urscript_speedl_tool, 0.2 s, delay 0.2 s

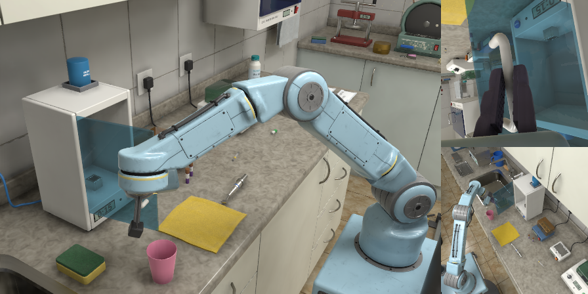R -163 529 780, -21 71 67, -95 0 -30, 10. Base. Camera 724, 1 47 88, 100 -3 0

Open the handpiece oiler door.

speedl(in_tool([0.019, 0.043, -0.023, 0.09, 0.02, 0.09]), a=5)
rq_move(234)
set_base([0.000, 0.000, 0.00])
